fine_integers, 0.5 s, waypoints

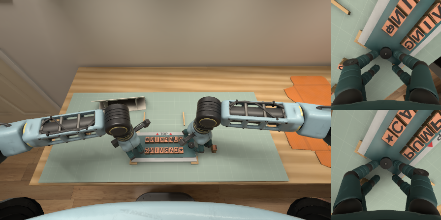R 348 -118 844, 0 1 -100, 81 59 0, 28, tips 19 -22 131, 19 22 131, -19 22 131, -19 -22 131. L 324 128 844, 0 0 -100, -81 -59 0, 28, tips 19 22 131, 19 -22 131, -19 -22 131, -19 22 131. Base. Head 0 57. Camera 123 0 1431, 54 0 -84, 0 -100 0
34755,-11797,84404,-14143,-27982,-54,2775,1901,-2205,13076,1857,2189,13124,-1857,2159,13068,-1857,-2162,13072,32406,12841,84412,27993,-14260,-39,2795,1893,2218,13065,1857,-2197,13125,-1857,-2189,13104,-1857,2194,13091,0,0,0,1,10007

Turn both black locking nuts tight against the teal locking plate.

34558,-11985,84381,-16152,-26970,-2,2269,1902,-2049,13081,1857,1853,13034,-1857,1434,13065,-1857,-1430,13070,32616,12987,84389,26909,-16201,-42,676,1894,1715,12980,1857,-1423,12950,-1857,-1471,13004,-1857,1483,12990,13,47,-3,3,10007
